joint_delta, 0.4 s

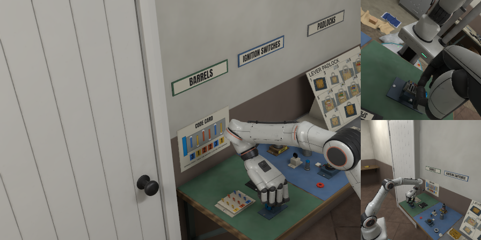R joints -17 33 76 -54 146 128, 515 136 36, -7 -1 -100, -98 -19 7, 0, tips 24 57 154, 27 75 157, 9 61 101, -14 57 90, -30 56 82. Torso joints 338. Base. Camera -526 939 1144, 79 -36 -49, -45 -89 -8

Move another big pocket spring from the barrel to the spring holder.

R500501497496505496500t501504498i501496498m500500493r500501494l500502495 B500500500
